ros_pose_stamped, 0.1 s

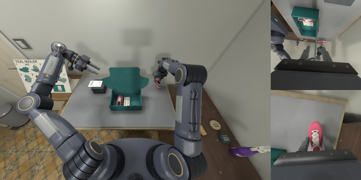R 658 -203 996, 21 5 -98, 22 -98 0, 47. L 550 264 1190, -1 -77 -64, 100 1 -3, 40. Base. Head 0 50. Camera 49 1 1587, 64 0 -77, 0 -100 0
right_pose: {position: {x: 0.6582, y: -0.2034, z: 0.9963}, orientation: {x: -0.988, y: -0.111, z: -0.107, w: 0.011}}
right_gripper: {position: 0.0470}
left_pose: {position: {x: 0.5503, y: 0.2635, z: 1.1904}, orientation: {x: 0.631, y: 0.650, z: -0.307, w: 0.291}}
left_gripper: {position: 0.0403}
base: {forward: 0.0000, left: 0.0000, turn_left: 0.000}
head: {pan: 0.000, tilt: 0.879}

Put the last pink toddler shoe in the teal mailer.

right_pose: {position: {x: 0.6602, y: -0.2037, z: 0.9947}, orientation: {x: -0.988, y: -0.111, z: -0.105, w: 0.011}}
right_gripper: {position: 0.0305}
left_pose: {position: {x: 0.5519, y: 0.2633, z: 1.1895}, orientation: {x: 0.631, y: 0.650, z: -0.307, w: 0.290}}
base: {forward: 0.0001, left: -0.0001, turn_left: 0.000}
